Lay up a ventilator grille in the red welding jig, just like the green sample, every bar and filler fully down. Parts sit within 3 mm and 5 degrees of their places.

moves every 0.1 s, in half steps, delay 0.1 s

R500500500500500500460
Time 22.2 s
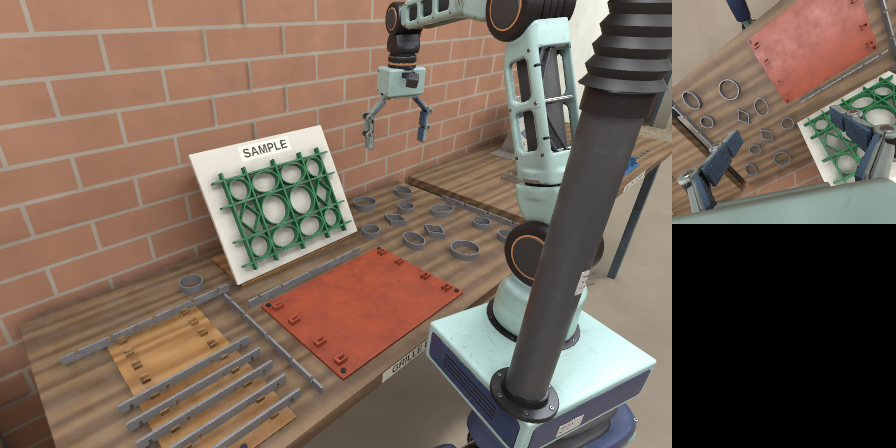C529 R536581497500600499409500458138e568504416

R513508509500500500460
R533522523500498500460
R557538538501496498460
R572550548501494498460
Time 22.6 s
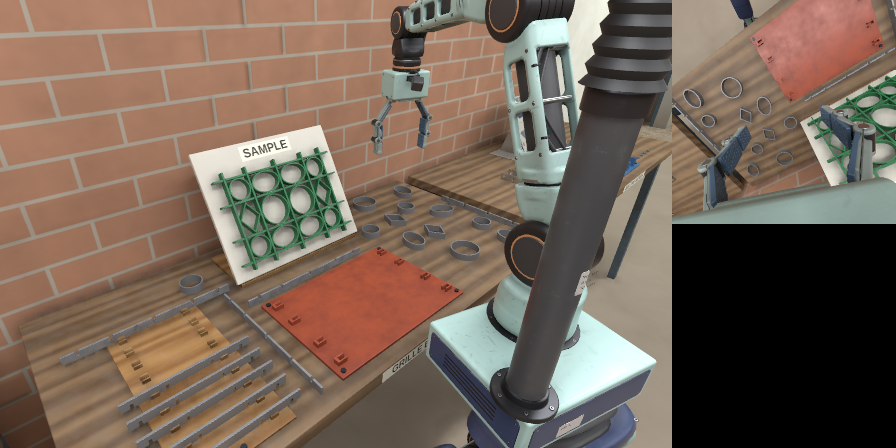C529 R541585500500600499410500457109e568504417

R580556554501494498460
R585558559502494496460
R588558560504492496460
R588558560504490496468
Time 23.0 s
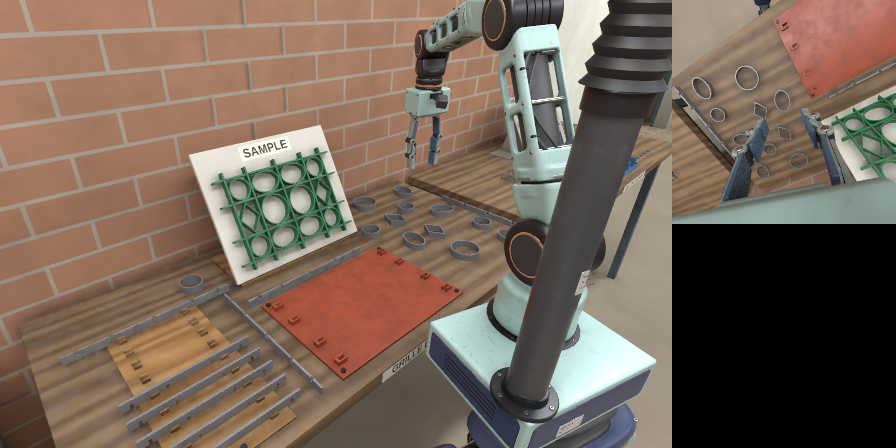C529 R561599514502600501412502452044e570509429

R588558560502490496500
R588560560502490496500
R588560560504490496500
R587558558504490496500
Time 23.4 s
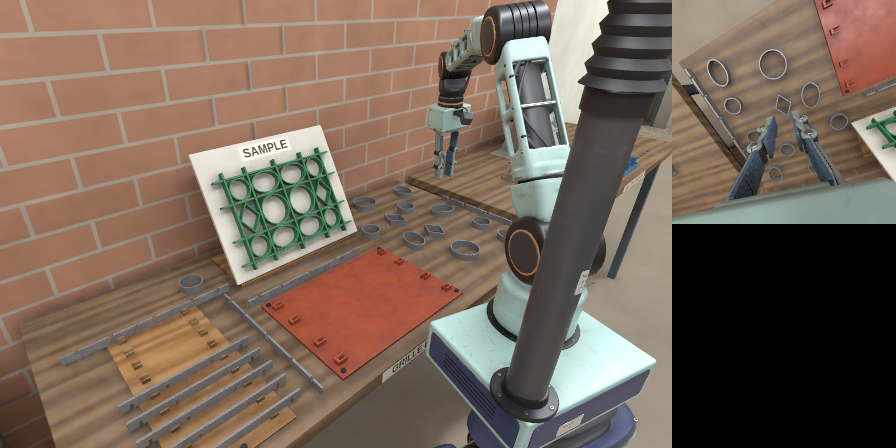C529 R578610526504600501416504446026e573514438

R585558559504490496500
R586558560504490496500
R588558560504490496500
R586558560504490496500
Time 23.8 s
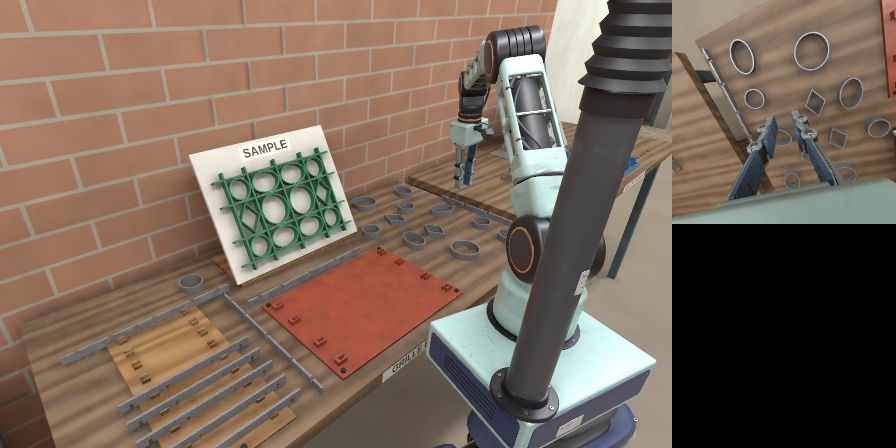C529 R597623538507600504420508440026e580524451

R586560560504490496500
R585560561505492498500
R581562557505494498500
R573564551504494497500
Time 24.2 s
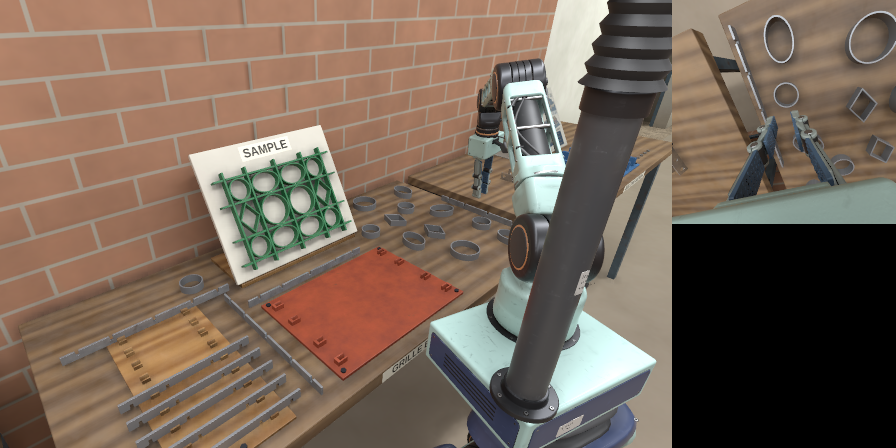C529 R618638553508599507425511435026e592544466

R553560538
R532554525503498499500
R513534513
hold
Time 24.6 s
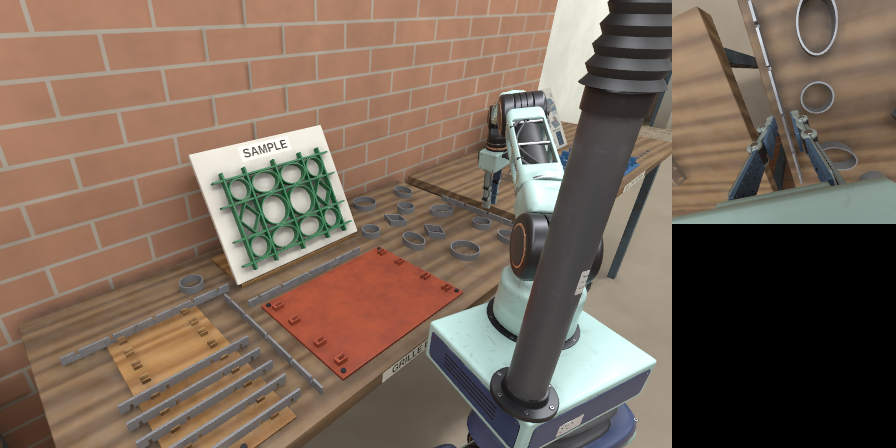C529 R626649558509599508426511433026e598557471

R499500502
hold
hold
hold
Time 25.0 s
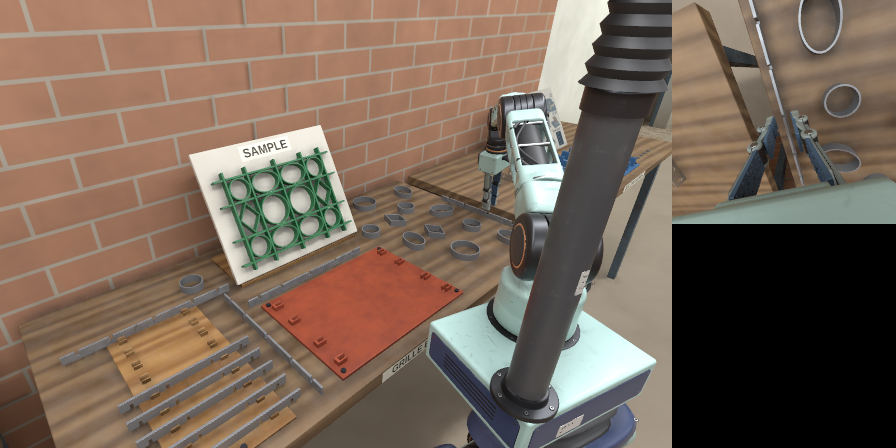C529 R626649558509599508426512434026e598557471

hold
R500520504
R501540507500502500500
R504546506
